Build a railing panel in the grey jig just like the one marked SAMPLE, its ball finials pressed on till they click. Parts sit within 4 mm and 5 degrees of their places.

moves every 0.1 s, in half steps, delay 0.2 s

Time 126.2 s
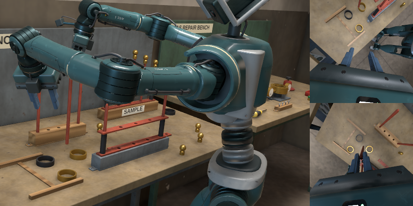C517 R438587608477597494480501598011e509547657 L439595531516588544599486492044e496555465

B472466558
B473467556
B476469551
B480474543
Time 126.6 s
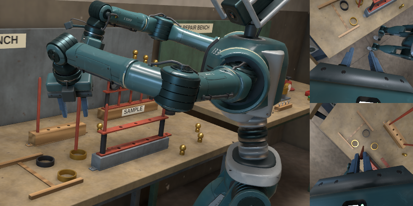C517 R449587595478597491464501593011e511547655 L463595519508588546599487509044e531555464

B485481533
B490489520
B495495509
B494495511
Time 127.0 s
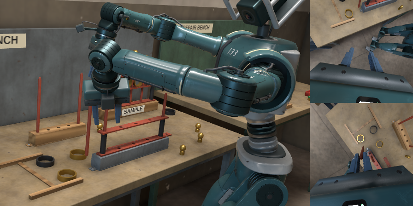C517 R458587588479597488453501588011e512547654 L481594514502588547597487520044e552555466

B488488524
B479479539
B472472551
B468468559
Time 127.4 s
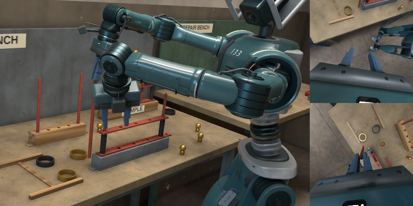C517 R462588584480597487449501586011e514547653 L489595511500588547596486525044e565555468

B466466563
B467467561
B471470555
B476475545
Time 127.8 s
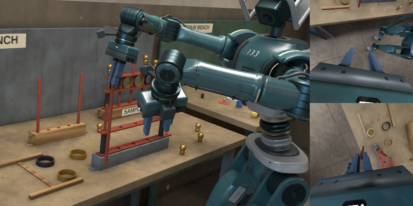C517 R480587574483597484434501576011e518547651 L519595507492588546590487542044e603555478

B483483532
B491492517
hold
hold
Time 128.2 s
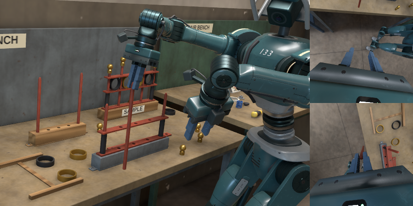C517 R493587569485597482426501567011e521547650 L540594508486588545584487553044e622555487

hold
hold
hold
hold
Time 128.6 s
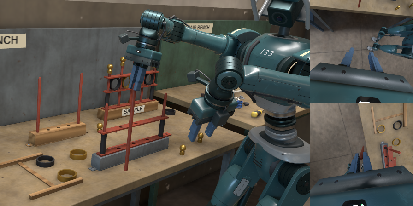C517 R493587569485597482426501567011e521547650 L540595507486588545584487553044e622555487

hold
R490498536495506507500
R479496572492512515500
R461492594491516518500
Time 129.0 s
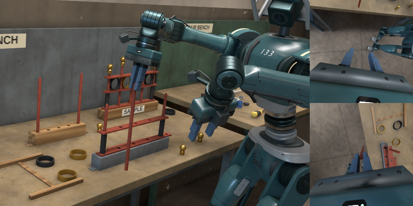C517 R492587571482597481427500568011e520547654 L540595507486588545584487553044e622555487

R447490594492516515500
R435490591494518514500
R430490589494520512500
R426488586495520509500
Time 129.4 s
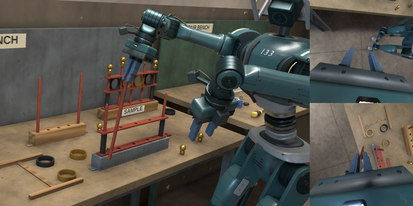C517 R482585591468592478436496577012e517548675 L540595507486588545584487553044e622555487

R425488585497520508500
R425490585497522508500
R426490586497522508500
R429490587496522506500
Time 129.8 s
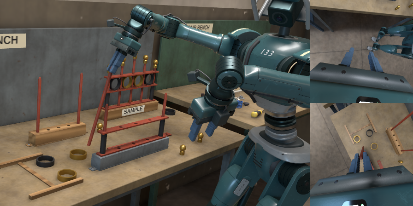C517 R466583610459589481449495586011e519549688 L540595507486588545584487553044e622555487

R432490590496524506500
R435490591496524506500
R439490594498524505500
R443490598499524503500
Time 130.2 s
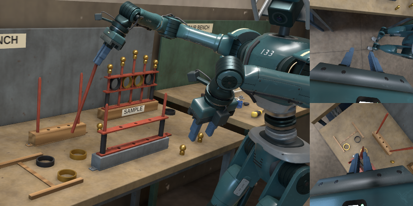C517 R452582630452587487465495593011e521550697 L540595507486588545584487553044e622555487

R446492601499524503500
R454492602497524504500e514494533
R460494606499526503500
R468494609498526501500
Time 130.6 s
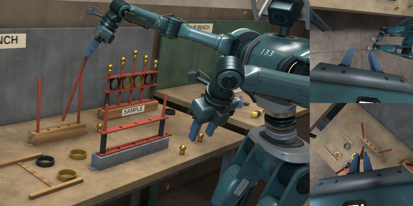C517 R440581651449586495482495598011e523550703 L540595507486588545584487553044e622555487

R475498610500526500500
R482498611500526500500
R490498613499524498500
R499498614499524498500
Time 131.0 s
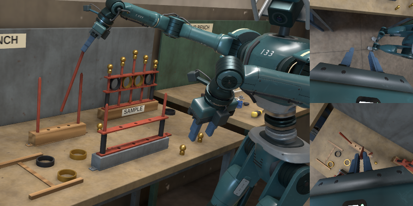C517 R435581675450586504501496600011e526551710 L540595507486588545584487553044e622555487

R505500613499524498500
R513502611499524498500
R520502610498522496500
R526502610500520496500
